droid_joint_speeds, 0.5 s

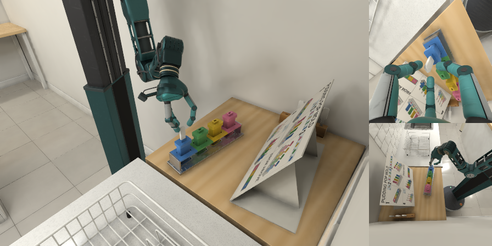R joints 41 8 124 -28 -90 -132, 359 -302 1077, 26 -14 -96, 9 99 -13, 35, tips 0 -28 152, 19 11 151, -24 14 153. Torso joints 838. Base. Camera 599 -906 1549, -28 76 -59, 95 32 -5

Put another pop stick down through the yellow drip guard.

[-0.51, 0.08, 0.04, -0.18, -0.34, 0.64, 0.66, 0.000, 0.000, 0.000, 0.002, 0.001, 0.001, 0.000, 0.000, 0.000, 0.000, 0.000, 0.000, 0.000]
